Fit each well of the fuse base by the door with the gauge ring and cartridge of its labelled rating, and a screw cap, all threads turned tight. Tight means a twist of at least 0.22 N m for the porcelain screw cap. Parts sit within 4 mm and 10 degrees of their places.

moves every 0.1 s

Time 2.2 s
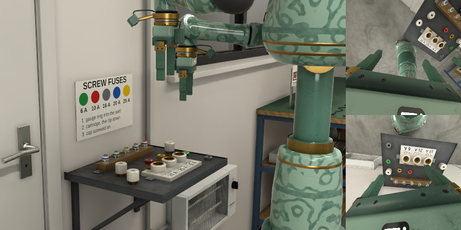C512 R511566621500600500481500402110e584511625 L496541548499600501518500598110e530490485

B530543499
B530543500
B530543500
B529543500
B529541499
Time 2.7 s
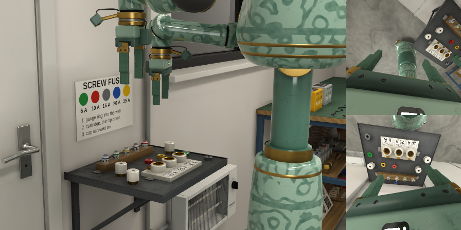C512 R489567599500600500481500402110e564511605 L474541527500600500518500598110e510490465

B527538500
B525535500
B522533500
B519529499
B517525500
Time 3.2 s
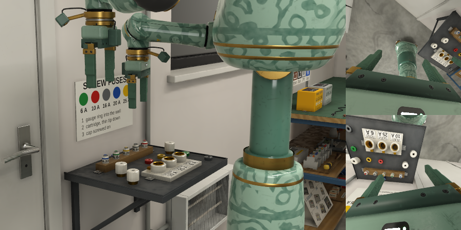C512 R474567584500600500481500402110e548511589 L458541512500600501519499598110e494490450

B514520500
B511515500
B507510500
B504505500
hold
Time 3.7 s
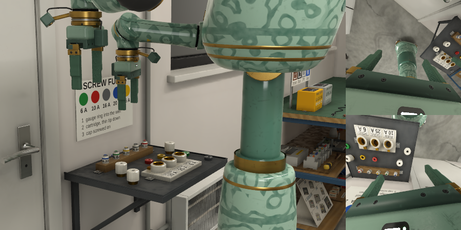C512 R469567579500600500481500402110e542511583 L453541507500600501519499598110e488490443

hold
hold
L500500500
hold
hold
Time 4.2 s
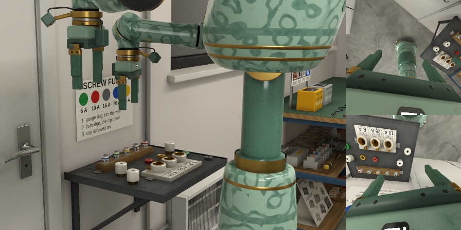C512 R469567580500600500481500402110e542511583 L453541507500600501519500598110e488490444

hold
hold
R501502500 L501501500
R500507500e500507500 L500507500e495501497
R500513500e500515500 L500514500e491505496
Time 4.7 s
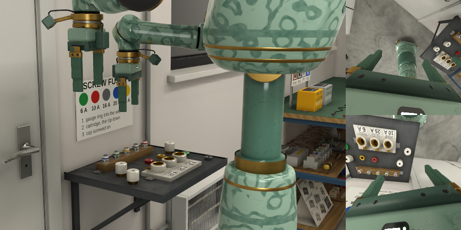C512 R469569580500600500481500402110e542512584 L453544507499600500519500598110e487491443

R500519500e500521500 L500520500e492511496
R500524500e500521501 L500524500e494514497
R500526500e500521501 L500525500e495515498
R500523500e500521501 L500522500e496516498
R501521500e500521500 L500520500e496517498
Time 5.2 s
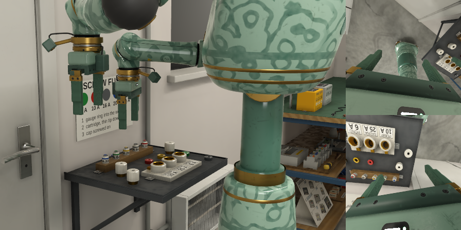C512 R469581580500600500481500402110e541523584 L453556507499600500519500598110e484498442

R501520500e500521500 L501520500e497517498
R500520500e500521500 L501520500e497517499
R500521500e500521500 L500521500e497517499
R500520500e500521500 L500520500e496516499
R501520500e500521500 L500520500e496516499
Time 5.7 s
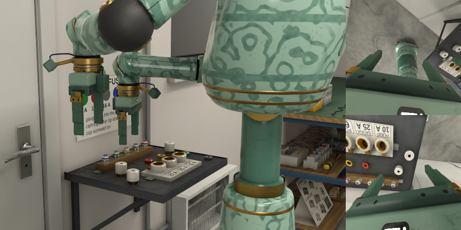C512 R469593580500600499481499402110e541534584 L453567508500600500519500598110e482507441

R500520500e500521500 L500520500e496516499
R500521500e500521500 L500521500e496516499
R500518500e500521499 L501518500e495515498
R501512500e501520497 L500512500e494511497
R501505500e500511498 L500505500e495504498
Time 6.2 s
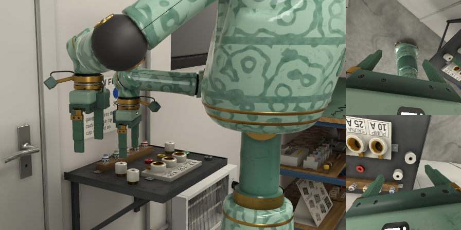C512 R469601580500600499481499402110e542545583 L453576508499600500519500598110e480515440

Le497499499
hold
hold
hold
R503502511500501500460
R507504524501502500460
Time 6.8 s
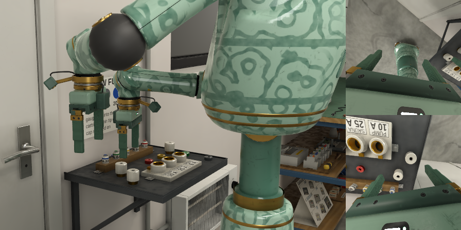C512 R469602581500600500481500402099e542546584 L453576507500600501519499598110e479514440

R511507538501504500460 L501500500
R514509548500505500474
R515510554500504500500
R516510554500504500500
R515510551500505500500
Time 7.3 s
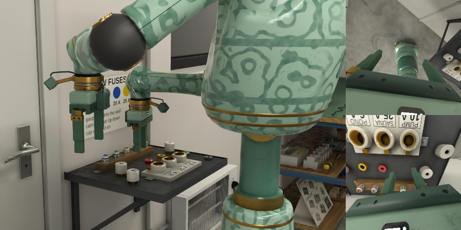C512 R476606606500600500473500404044e548547597 L453576508500600501519500598110e479514440

R513511546500505500500
R510512534500505500500
R506512520501504500500
R503509509501503500500
R501505502
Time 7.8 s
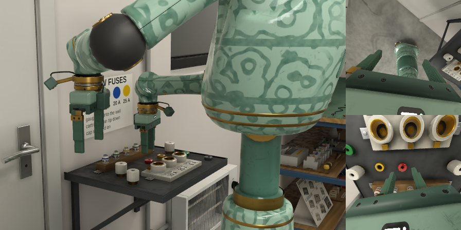C512 R480612621500600500466500406044e550545605 L453576508500600501519500598110e479514440

hold
hold
R500500500
hold
hold
R501505500
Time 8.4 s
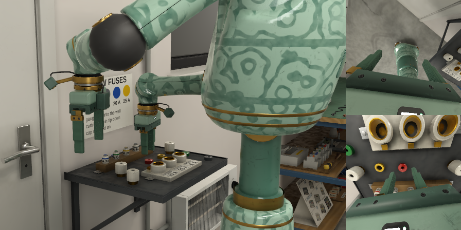C512 R480613622500600500466500406044e550545605 L453576507500600501519500598110e479514440

R502511501
R502515501
R501516501
R500513500
R500509500
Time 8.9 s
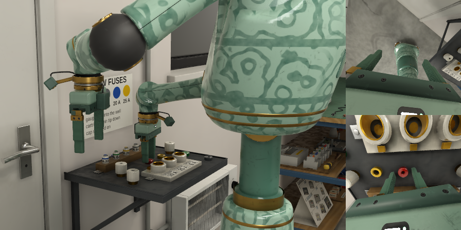C512 R481621622500600500465500406044e548545605 L453576508500600501519500598110e479514440

R500505500
R501502500500500500474
hold
hold
hold
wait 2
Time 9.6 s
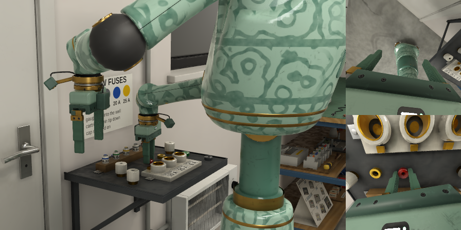C512 R481622622500600500466500406026e548545605 L453576507500600501519500598110e479514440

R500488499500501501500
R501475497500502501500
R504466488500504500500
R507463476500505499500e513505483
R512473462500505499500
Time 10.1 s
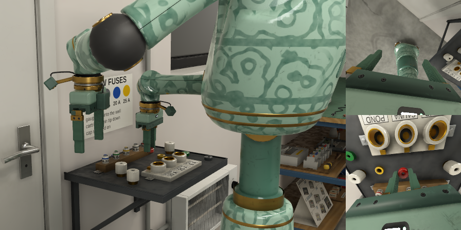C512 R482609617499600500461500408026e553546601 L453576508500600500519500598110e479514440

R514487452500505499500
R515498449500505499500
R514502453499505500500
R510507465499505500500
R506509479500505500500
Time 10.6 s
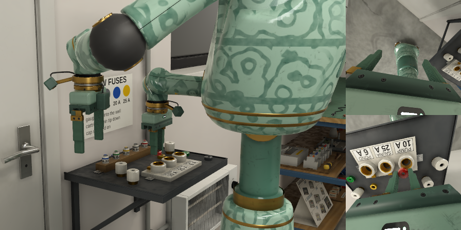C512 R489607594500600500452500412026e561549586 L453576507500600501519500598110e479514440

R503508491
R501505498
hold
R500501500
hold
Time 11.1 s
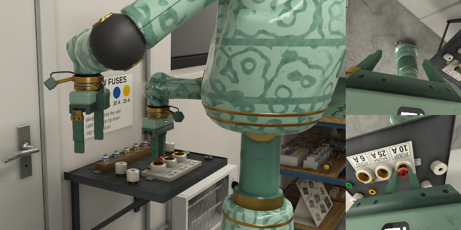C512 R490609592500600500450500413026e562549585 L453576507500600501519500598110e479514440

hold
hold
R500502499
R500505498
R500507498
R500507499
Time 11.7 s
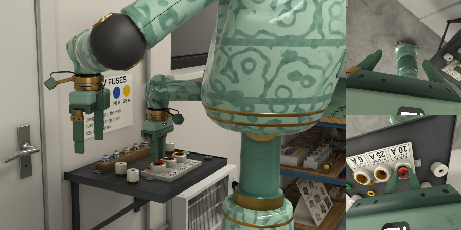C512 R490611591500600500450500413026e562549586 L453576507500600501519500598110e479514440

R501506500
R500504500500501500510
R500503500500501500509
hold
hold
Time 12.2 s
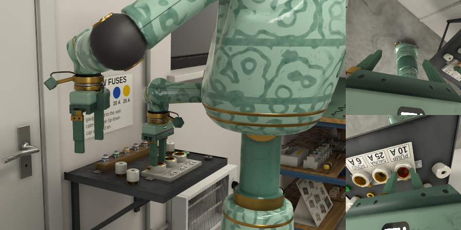C512 R490613591500600500450500414035e561549586 L453576507500600501519500598110e479514440

hold
hold
R502492505500494500500
R505485513500489500509
R512486529500484500500
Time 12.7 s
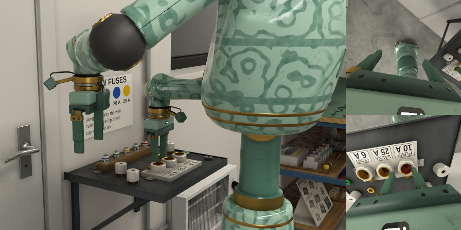C512 R491610595500600500459500409044e563549588 L453576507500600501519499598110e479514440

R517492542500481500500e516496536
R520497549500480500500e518493543
R521499551500480499500
R520499551500479499500
R520499551500479500500
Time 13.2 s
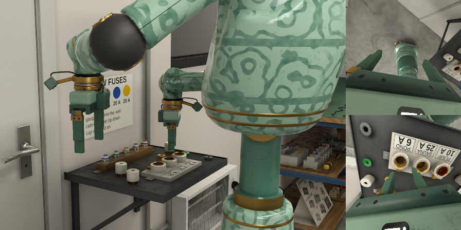C512 R501608621500600500496500400044e572544609 L453576507500600501519500598110e479514440

R521500551500479500500
R521501550500480500500
R518506546500480500500
R516512540500479500500
R510517525500479500500
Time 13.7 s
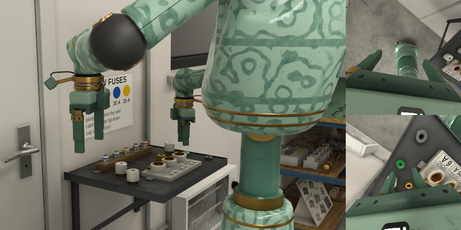C512 R510611643500600500529500404044e577535626 L453576508500600501519500598110e479514440

R505517512500481500500
R502512504501488500500
R501506500501495500500
hold
hold
R500500500
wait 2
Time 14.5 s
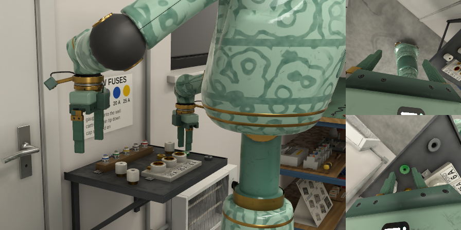C512 R511617647500600500547500412044e576534627 L453576507500600501519500598110e479514440

hold
R501503499
R502506499
R502508499
R501509499
R501507499e497504494
